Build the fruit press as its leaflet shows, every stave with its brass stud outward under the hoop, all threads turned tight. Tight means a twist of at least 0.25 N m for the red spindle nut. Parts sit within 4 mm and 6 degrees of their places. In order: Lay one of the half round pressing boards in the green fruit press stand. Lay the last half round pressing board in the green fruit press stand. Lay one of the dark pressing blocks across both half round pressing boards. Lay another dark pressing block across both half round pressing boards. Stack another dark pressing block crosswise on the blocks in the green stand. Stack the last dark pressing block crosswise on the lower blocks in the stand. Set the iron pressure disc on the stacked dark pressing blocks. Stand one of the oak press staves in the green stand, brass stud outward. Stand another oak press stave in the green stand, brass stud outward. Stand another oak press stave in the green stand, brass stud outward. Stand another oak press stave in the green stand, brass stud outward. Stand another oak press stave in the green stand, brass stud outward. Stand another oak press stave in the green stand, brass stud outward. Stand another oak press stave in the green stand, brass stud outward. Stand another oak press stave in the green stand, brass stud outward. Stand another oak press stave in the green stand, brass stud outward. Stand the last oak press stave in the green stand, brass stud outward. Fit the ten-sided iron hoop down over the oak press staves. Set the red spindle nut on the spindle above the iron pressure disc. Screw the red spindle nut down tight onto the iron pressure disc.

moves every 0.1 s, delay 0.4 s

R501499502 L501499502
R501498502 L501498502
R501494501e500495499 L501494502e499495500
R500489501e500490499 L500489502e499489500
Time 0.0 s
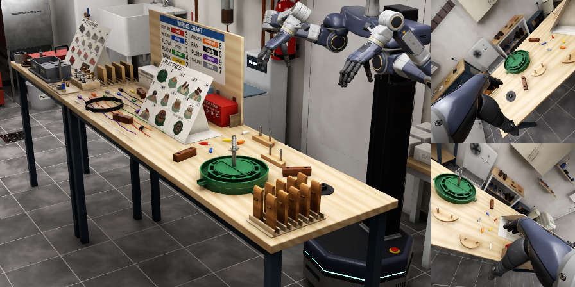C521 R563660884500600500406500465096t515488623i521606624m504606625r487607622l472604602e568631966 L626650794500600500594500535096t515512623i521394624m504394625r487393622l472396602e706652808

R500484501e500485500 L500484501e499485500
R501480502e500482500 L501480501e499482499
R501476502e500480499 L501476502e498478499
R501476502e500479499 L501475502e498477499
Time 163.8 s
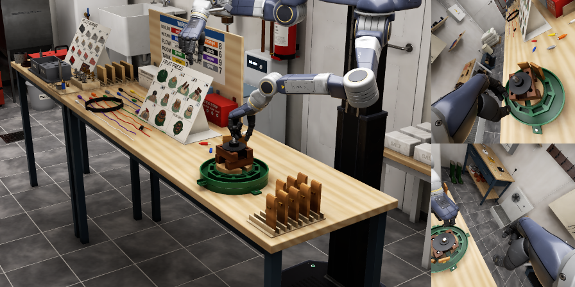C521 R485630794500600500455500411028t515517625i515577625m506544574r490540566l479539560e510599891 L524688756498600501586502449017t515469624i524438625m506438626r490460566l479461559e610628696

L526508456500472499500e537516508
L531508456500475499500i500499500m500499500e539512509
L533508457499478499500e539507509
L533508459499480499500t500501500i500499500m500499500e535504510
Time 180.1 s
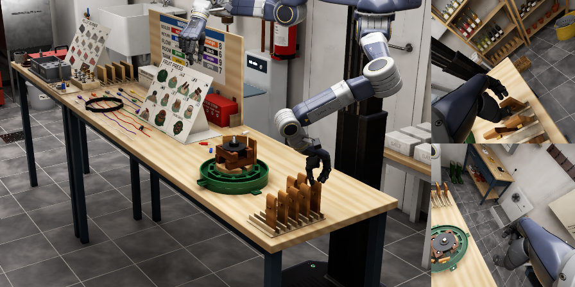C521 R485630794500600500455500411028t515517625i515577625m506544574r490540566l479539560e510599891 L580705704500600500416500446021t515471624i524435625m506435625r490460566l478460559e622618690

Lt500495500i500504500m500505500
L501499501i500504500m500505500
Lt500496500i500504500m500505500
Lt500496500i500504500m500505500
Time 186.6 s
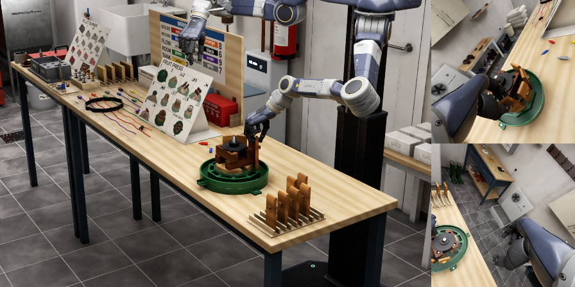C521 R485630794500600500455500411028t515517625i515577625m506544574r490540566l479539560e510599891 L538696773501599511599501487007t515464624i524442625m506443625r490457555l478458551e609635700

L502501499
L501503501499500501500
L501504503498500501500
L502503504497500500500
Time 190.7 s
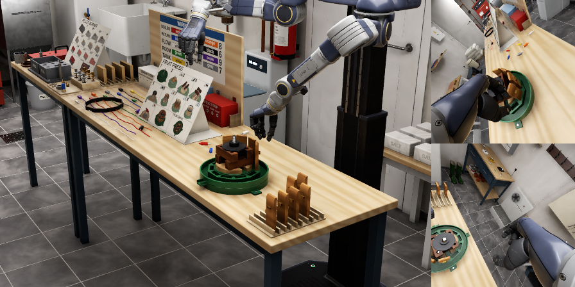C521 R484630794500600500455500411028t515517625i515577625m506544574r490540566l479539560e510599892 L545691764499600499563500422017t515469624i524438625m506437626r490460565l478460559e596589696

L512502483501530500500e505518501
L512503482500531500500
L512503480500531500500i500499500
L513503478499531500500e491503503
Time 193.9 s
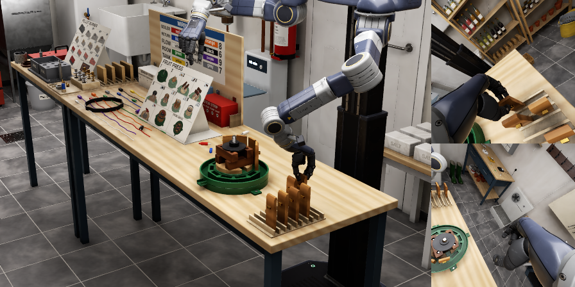C521 R485630794500600500455500411028t515517625i515577625m506544574r490540566l479539560e510599891 L571707718500600500416500446011t515467624i524440625m506441626r490460566l478460559e607615692

Lt502481494i498506497m500508496r500500497l500500497
Lt502478492i498509496m499510495l501500497
Lm499510495r500500497
Lr500500497l501499498
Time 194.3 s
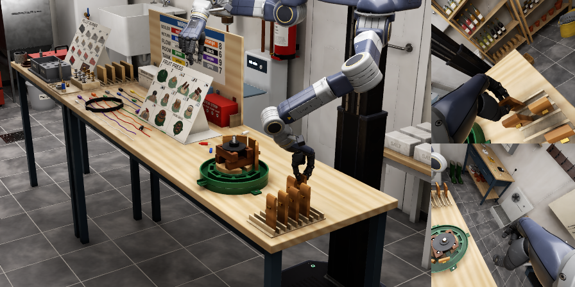C521 R485630794500600500455500411028t515517625i515577625m506544574r490540566l479539560e510599891 L571707718500600500416500446010t515467624i524443626m506443625r490460566l478460559e607615692

Lt502480493l500500498
Lr500500497l500500498
Ll500500498
Lr500499497l500499498
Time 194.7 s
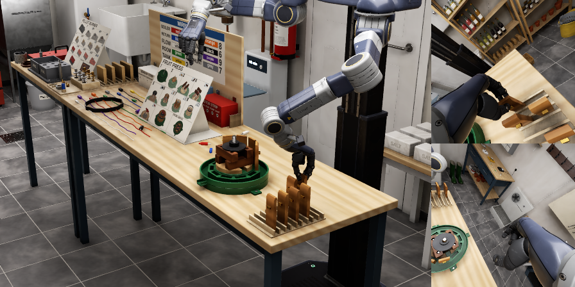C521 R485630794500600500455500411028t515517625i515577625m506544574r490540566l479539560e510599891 L571708718500600500416500446007t515465624i524443625m506443625r490460562l479460556e607615693

L501497501
L501489501e498491499
L501479502500498500500r499499498l500499498
L503469507500493500500
L504466516500487500500
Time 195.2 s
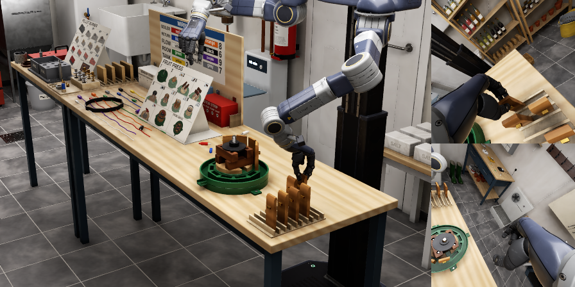C521 R485630794500600500455500411028t515517625i515577625m506544574r490540566l479539560e510599891 L571708718500600500416500446007t515465624i524443625m506443625r490460559l479460553e607615693

L506476525499479500500r500498499e515490495
L507489532499473499500e517497496
L507496535499470499500e519504497
L507498536500470499500e522504497
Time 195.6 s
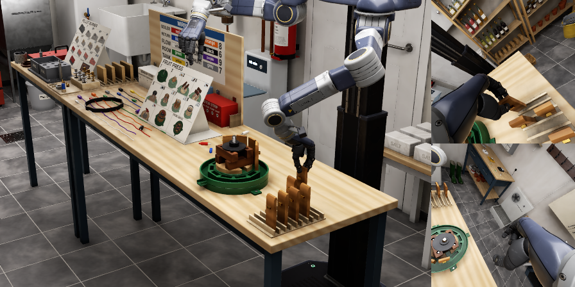C521 R485630794500600500455500411028t515517625i515577625m506544574r490540566l479539560e510599892 L571699720500600500418500442007t515465624i524443625m506443625r490458556l478458551e610609691

L507498535500470499500e521504498
L506499534500470500500e520503499
L503499533500470500500e519502499
L500498532500470499500e512501500
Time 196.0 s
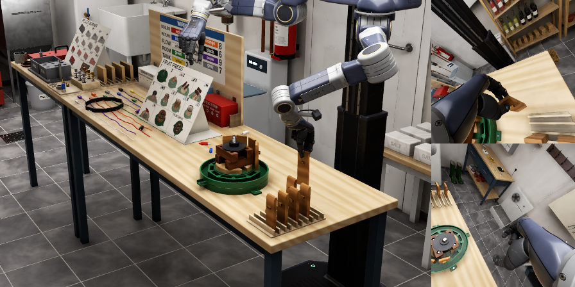C521 R485630794500600500455500411028t515517625i515577625m506544574r490540566l479539560e510599892 L573692732501600498446499416007t515464624i524443625m506443625r490457555l478458551e618607689

L495498531500470499500e504499500
L488498528500470499500e495497500
L479498524500470499500e483492500
L469498519501471499500e471490502
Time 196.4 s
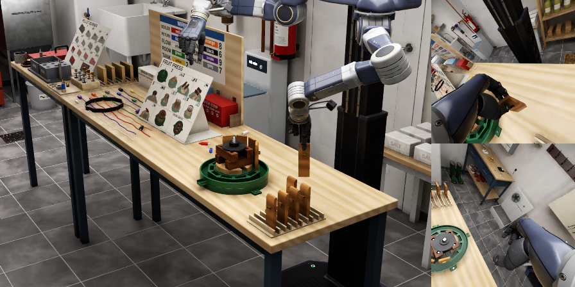C521 R485629794500600500455500411028t515517625i515577625m506544574r490540566l479539560e510599891 L575692747503600499489499401007t515464624i524443625m506443625r490457555l478458550e627608688

L458498511501475499500e465492504
L451498505501478499500e462494507
L448497500501482499500e464497509
L449498497501485499500e468501510
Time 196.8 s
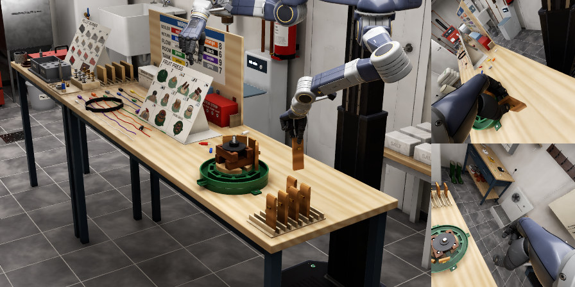C521 R485629794500600500455500411028t515517625i515577625m506544574r490540566l479539560e510599891 L570691760506600501534499406007t515464624i524443625m506443625r490457555l478458550e624605688

L453500496501486499500
L462504497501488499500
L479509498500493500500
L492511499
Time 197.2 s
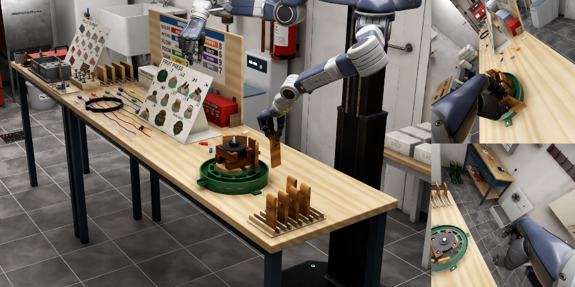C521 R485630794500600500455500411028t515517625i515577625m506544574r490540566l479539560e510599891 L549690763508600505564499423007t515464624i524443625m506443625r490457555l478458550e608602691

hold
hold
hold
L501500500
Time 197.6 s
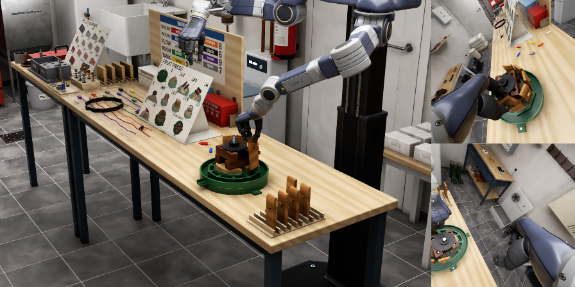C521 R484630794500600500455500411028t515517625i515577625m506544574r490540566l479539560e510599892 L532692762509599508576498434007t515464624i524443625m506443625r490457555l478458550e599605694

L501501500
L502502500500500501500
L503504500
L503504500
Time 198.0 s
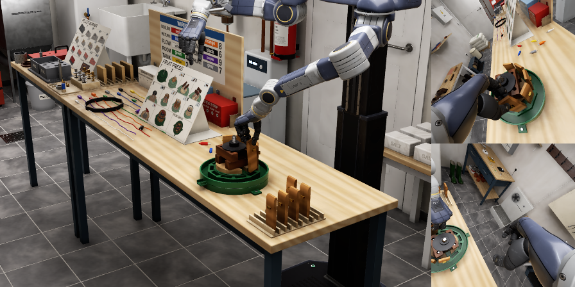C521 R485630794500600500455500411028t515517625i515577625m506544574r490540566l479539560e510599892 L532694762508599507576499435007t515464624i524443625m506443625r490457555l478458550e598606695

L502504500
L500503501
L499502502
L500501501
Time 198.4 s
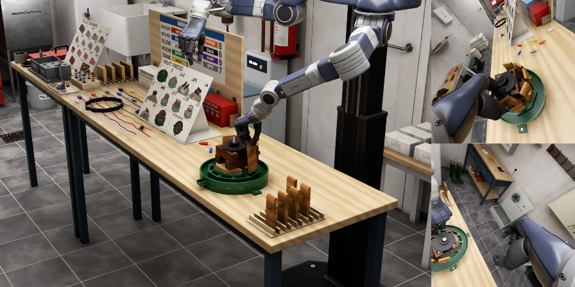C521 R485630794500600500455500411028t515517625i515577625m506544574r490540566l479539560e510599892 L532695762507599507576499435007t515464624i524443625m506443625r490457555l478458550e598607695

L501501500
L500501499
L500501498t501481492i498510496m500509496
hold
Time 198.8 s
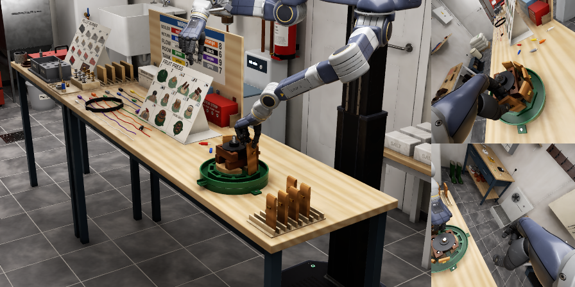C521 R485630794500600500455500411028t515517625i515577625m506544574r490540566l479539560e510599892 L532697762507599507576499435007t515464624i524443625m506443625r490457555l478458550e598608695

L501501499
L502502501500500501500e497498501
L503503502499500502500e494494502
L504503503497500502500e494494502
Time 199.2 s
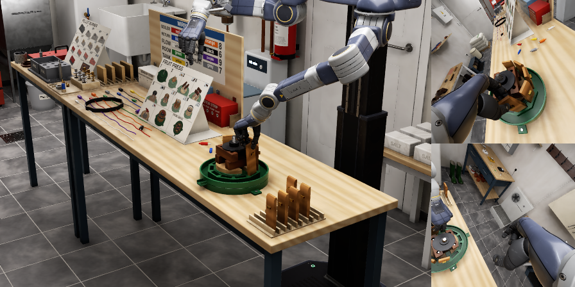C521 R485630794500600500455500411028t515517625i515577625m506544574r490540566l479539560e510599892 L531698762507599507576499435007t515464624i524443625m506443625r490457555l478458550e598609695

L505503504497500502500e493495503
L505504504498500502500
L504504503498500502500
L504504503497500502500
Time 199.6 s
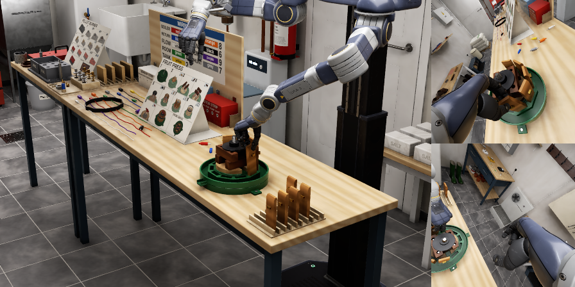C521 R485630794500600500455500411028t515517625i515577625m506544574r490540566l479539560e510599892 L531699762506600507576500435007t515465624i524443625m507443625r490457555l478458550e597608696

L504504503e500507501
L504504503498500501500
L504504502498500502500t501487496i499506498m499506498
Lt500497499i500501499m500502499
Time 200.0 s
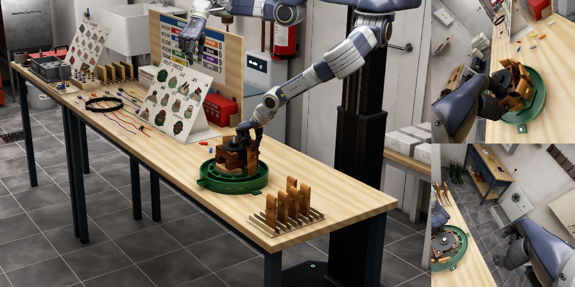C521 R485630794500600500455500411028t515517625i515577625m506544574r490540566l479539560e510599892 L532701763503600503576500435007t515465624i524443625m507443625r490457555l478458550e594606697

Lt500501500i500499500m500499500
Lt500502500i500498500m500498500
Lt500503500i500497500m500496500
hold
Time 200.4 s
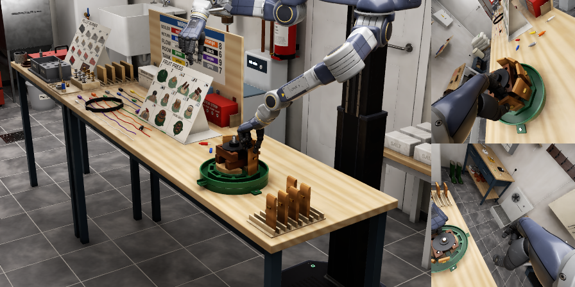C521 R485630794500600500455500411028t515517625i515577625m506544574r490540566l479539560e510599892 L533703764501600500576499435007t515465624i524443625m507443625r490457555l478458550e595609697

Lt500501500i500498500m500497500r500501501l500501501
Lr500501502l501503503
Li500499500r500502506l500501504
Lr500501504l500501503
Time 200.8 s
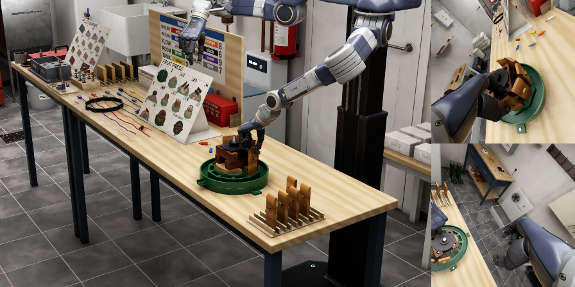C521 R485630794500600500455500411028t515517625i515577625m506544574r490540566l479539560e510599892 L533703764500600500576500435012t515468624i524440625m507440626r490457555l478458550e595609697

Li500499500r500501507l501500505
Lr500501505l501501504
Lr500501503l501500504
L501497501r500500502l500500502
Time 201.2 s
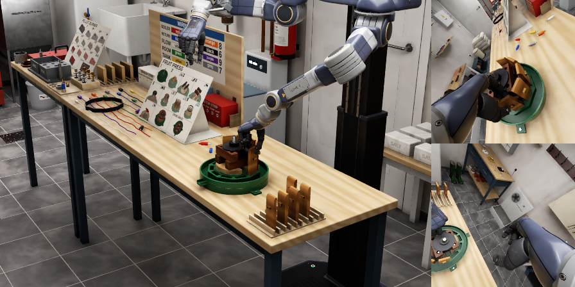C521 R485630794500600500455500411028t515517625i515577625m506544574r490540566l479539560e510599892 L533703764500600500576500435016t515469624i524438625m507437626r490458558l478460553e595609697

L501490501r500500501
L502480500
L503467497500503500500
L505464494500507500500t500501500
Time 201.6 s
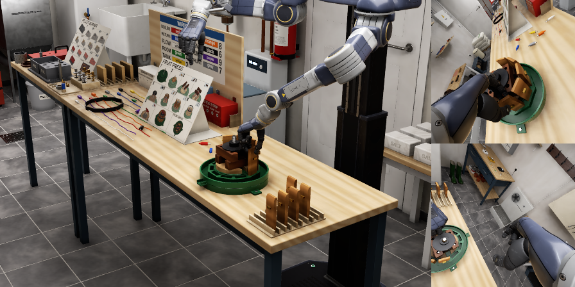C521 R485630794500600500455500411028t515517625i515577625m506544574r490540566l479539560e510599892 L533703764500600500576500435016t515469624i524437625m507437626r490460565l479461558e595609697

Re500500499 L508475489500511500500e518492491
L510486486500515500500e530521488
L511491484500518500500e532534490
L513496479500522500500
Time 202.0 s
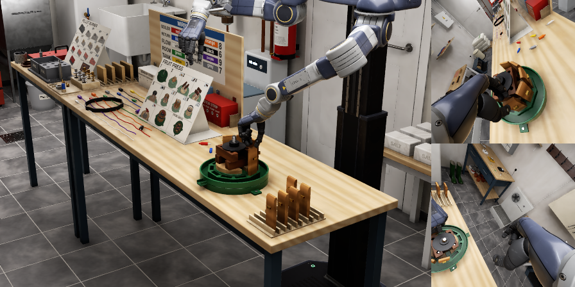C521 R485630794500600500455500411028t515517625i515577625m506544574r490540566l479539560e510599892 L534694763500600500574500433016t515469624i524437625m507437626r490460566l479461560e596602695

L516502475500527500500i500499500m500499499
L516505474501529500500
L516507473500529500500m500499500e503513502
L516508472500530500500e497506502
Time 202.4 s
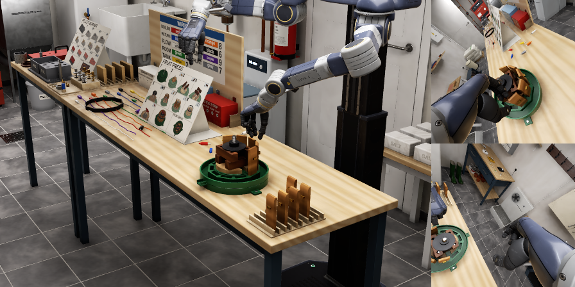C521 R485630794500600500455500411028t515517625i515577625m506544574r490540566l479539560e510599892 L537686757500600499559499419017t515470624i524437625m507437626r490460566l479461560e607605691

L516508472500530500500t500501500e492504503
L516508473499530500500e489501503
L516508472499530500500e487498503
L517508471499529499500
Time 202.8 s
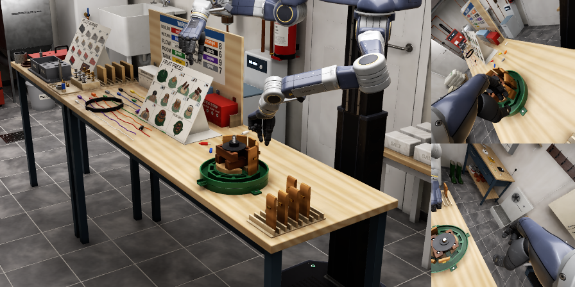C521 R485630794500600500455500411028t515517625i515577625m506544574r490540566l479539560e510599892 L544688746499600500521500402018t515470624i524436625m507436625r490460566l479461560e614615691

L517508472499529499500i500499500m500499500
L516509472499530500500
L516509472499530500500e487493503
L515508474499528500500
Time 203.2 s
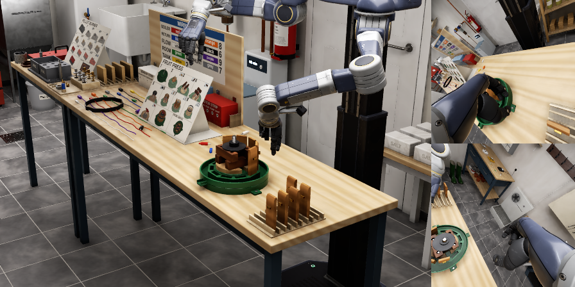C521 R485630794500600500455500411028t515517625i515577625m506544574r490540566l479539560e510599892 L550691733499600501475501403019t515471624i524436625m507436625r490460566l479461560e611616692

L514508477499525500500
L511509482499518500500
L507509489499511500500
L504506495499506500500
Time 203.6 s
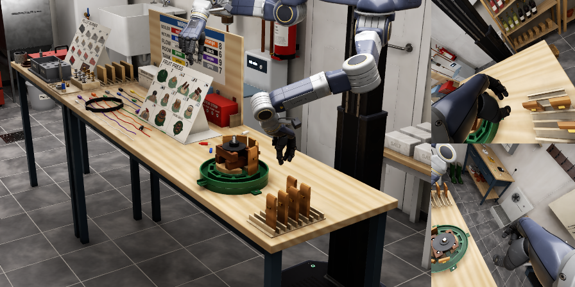C521 R485630794500600500455500411028t515517625i515577625m506544574r490540566l479539560e510599892 L557695721499600501436501423020t515471624i524436625m507435625r490460566l479461560e606614693

L502502499
hold
hold
L500508500
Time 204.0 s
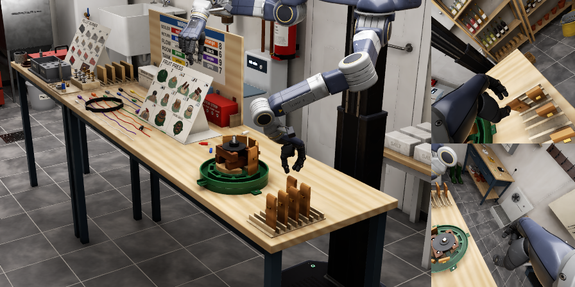C521 R485630794500600500455500411028t515517625i515577625m506544574r490540566l479539560e510599892 L562699713500600501417500445020t515471624i524436625m507435625r490460566l479461560e604614693

L499516500
L500517501e492508505
L501514500
L501508500
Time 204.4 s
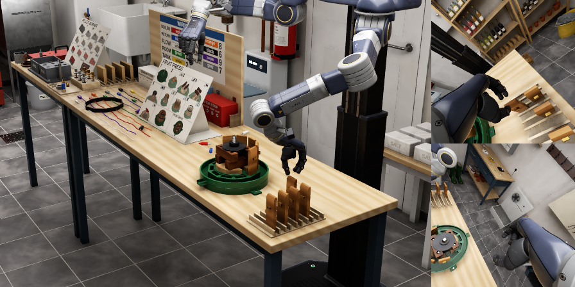C521 R485630794500600500455500411028t515517625i515577625m506544574r490540566l479539560e510599892 L562700712500600500416500446020t515471624i524436625m507435625r490460566l479461560e604615694

hold
hold
Lt500496500i500503500m500504500
L501500500i500504500m500505500
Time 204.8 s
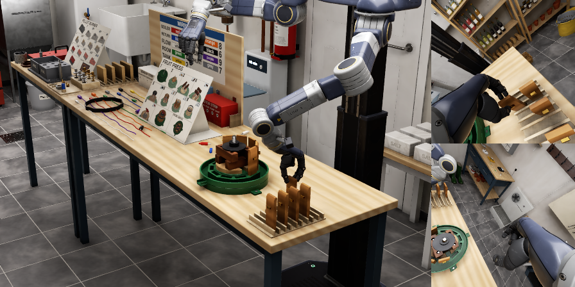C521 R485630794500600500455500411028t515517625i515577625m506544574r490540566l479539560e510599892 L561707712500600501416500446020t515471624i524436625m507435625r490460566l479461560e602618695

Lt500496500i500504500m500505500
Lt500496500i500504500m500505500
Li500504500m500505500
Lt500501500i500504500m500501500
Lt500499500i499500500m500502499
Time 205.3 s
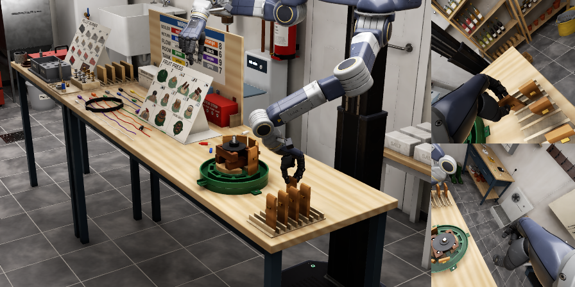C521 R485630794500600500455500411028t515517625i515577625m506544574r490540566l479539560e510599892 L562707712500600500416500446013t515467624i524439625m507439625r490460566l479461560e602619696

Lt501490497i499502499m499504498r500500499l500500499
Lt502482495i499505498m499508497r500500497l500500497
Lt502479492i499509496m499510495l501500497
Lt502481493r500500497
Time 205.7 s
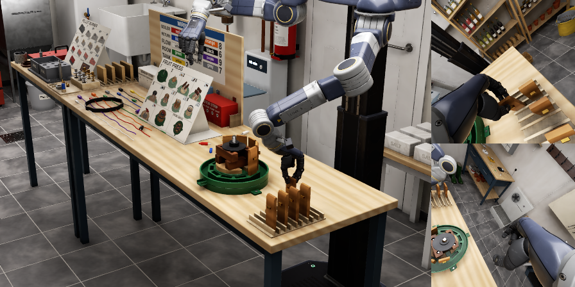C521 R485630794500600500455500411028t515517625i515577625m506544574r490540566l479539560e510599892 L561707712500600500416500446010t515467625i524442625m507442626r490460566l479461560e602619696

Lt502481493i498510497m499511495r500500497l501499498
Ll501499498
Lr500500497l500500498
Ll500500498
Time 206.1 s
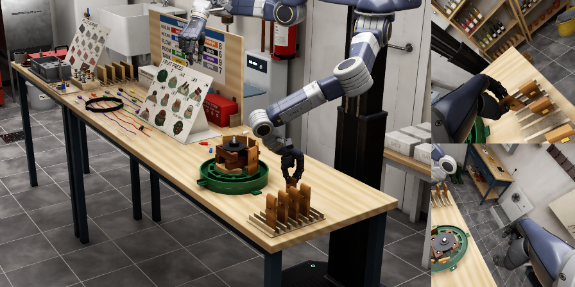C521 R485630794500600500455500411028t515517625i515577625m506544574r490540566l479539560e510599892 L561707712500600500416500446007t515464624i524442625m506443625r490460563l479461557e602619696

Lr500499497l500500498
hold
L501498501l500499498
L501491501r499499498
L500483502499499500500
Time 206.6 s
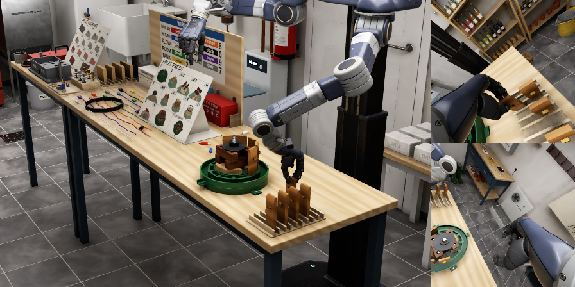C521 R485630794500600500455500411028t515517625i515577625m506544574r490540566l479539560e510599892 L562707712500600500416500446007t515464624i523442625m506443625r490460559l479460553e602619696

L493477509499493500500
L485475518499486499500t501481492r500498499l500499500e493492501
L476481527499479499500e489495504
L469488534498474499500e486501507
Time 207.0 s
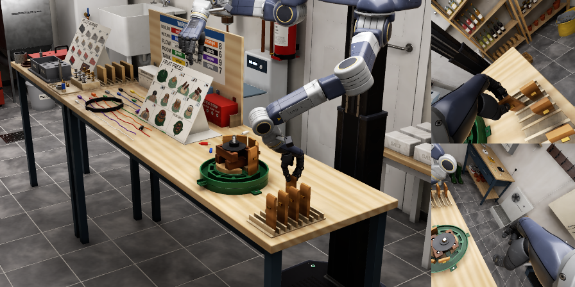C521 R485630794500600500455500411028t515517625i515577625m506544574r490540566l479539560e510599892 L561705712500600500416500446007t515464624i523442625m506443625r490458557l479459551e602618695

L466492537498471499500e483507509
L466493538499471499500e486506509
L467493537499471499500e485505509
L468493536499471498500e488502508
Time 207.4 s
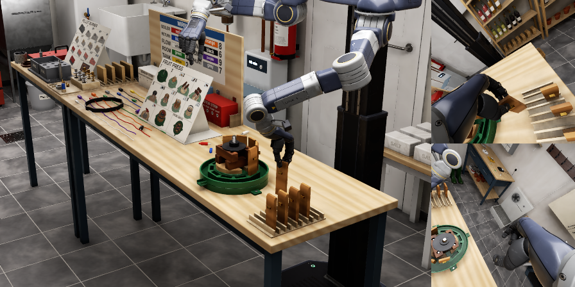C521 R485630794500600500455500411028t515517625i515577625m506544574r490540566l479539560e510599892 L553696721501600498432499427007t515464624i523442625m506443625r490457556l478458551e600614695

L468493536499470498500e488502508
L467493535500471499500e486502509
L469496533500473499500e487502509
L474500528500477499500e488502509
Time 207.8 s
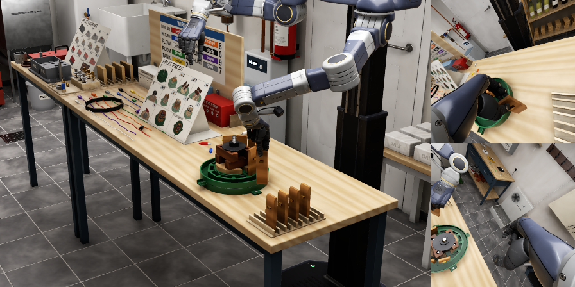C521 R485630794500600500455500411028t515517625i515577625m506544574r490540566l479539560e510599892 L537693738506600497470499405007t514464624i523442625m506443625r490457556l478458551e594616699

L484506517500486500500
L494511507500493501500
L500508502
hold
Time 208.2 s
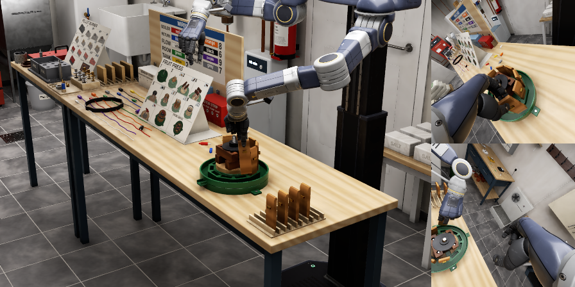C521 R485630794500600500455500411028t515517625i515577625m506544574r490540566l479539560e510599892 L523691753510599500512498401007t514464624i523442625m506443625r490457556l478458551e588617703

Lt501481493
hold
hold
hold
